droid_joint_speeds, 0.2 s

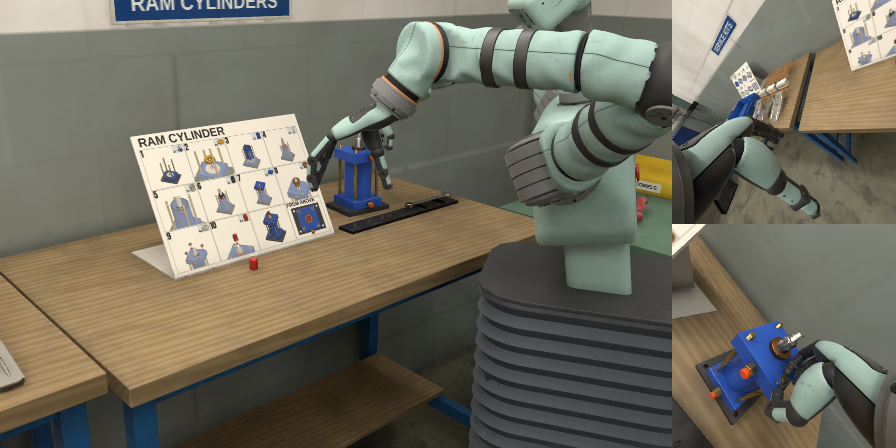R joints 122 91 -120 113 -130 63 -121, 532 -377 156, 0 0 -100, 93 -36 0, 11, tips 15 23 90, 14 56 91, 5 37 61. L joints 74 147 -50 132 129 -69 57, 328 436 309, 0 0 -100, -94 -35 0, 81, tips 13 10 103, 18 -89 104, 3 -90 105. Torso joints 204. Base. Camera 25 1327 576, 32 -89 -33, -94 -35 1

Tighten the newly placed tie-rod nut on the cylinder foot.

[-0.01, 0.02, 0.01, 0.00, 0.01, -0.06, -0.08, 0.86, 0.000, 0.000, 0.000, 0.000, 0.000, 0.000, 0.000, 0.000, 0.000, 0.00, 0.00, 0.00, 0.00, 0.00, 0.00, 0.00, 0.00, 0.000, 0.000, 0.000, 0.000, 0.000, 0.000, 0.000, 0.000, 0.000, 0.000, 0.000, 0.000, 0.00]
